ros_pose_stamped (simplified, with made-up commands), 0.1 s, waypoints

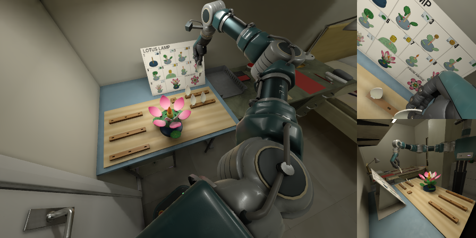R 548 -531 249, -33 8 -94, 90 -26 -34, 0, tips 14 40 124, 24 51 125, 6 52 125, -10 42 56, -22 42 51. Base. Head -37 55. Camera 110 -50 621, 45 -34 -82, -61 -79 0
pose: {position: {x: 0.5483, y: -0.5306, z: 0.2494}, orientation: {x: -0.787, y: -0.592, z: 0.111, w: 0.134}}
gripper: {position: 0.0000}
thumb: {thumb_x: 0.0145, thumb_y: 0.0399, thumb_z: 0.1237}
index: {index_x: 0.0237, index_y: 0.0507, index_z: 0.1252}
middle: {middle_x: 0.0057, middle_y: 0.0523, middle_z: 0.1246}
ring: {ring_x: -0.0102, ring_y: 0.0422, ring_z: 0.0562}
little: {little_x: -0.0220, little_y: 0.0421, little_z: 0.0510}
base: {forward: 0.0000, left: 0.0000, turn_left: 0.000}
head: {pan: -0.653, tilt: 0.963}

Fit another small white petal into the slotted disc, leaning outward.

pose: {position: {x: 0.5371, y: -0.4941, z: 0.3207}, orientation: {x: -0.701, y: -0.694, z: 0.122, w: 0.112}}
thumb: {thumb_x: 0.0160, thumb_y: 0.0525, thumb_z: 0.1190}
index: {index_x: 0.0221, index_y: 0.0448, index_z: 0.1230}
middle: {middle_x: 0.0058, middle_y: 0.0486, middle_z: 0.1223}
ring: {ring_x: -0.0096, ring_y: 0.0410, ring_z: 0.0570}
little: {little_x: -0.0217, little_y: 0.0422, little_z: 0.0507}
base: {forward: 0.0007, left: 0.0000, turn_left: 0.001}
head: {pan: -0.650, tilt: 0.962}
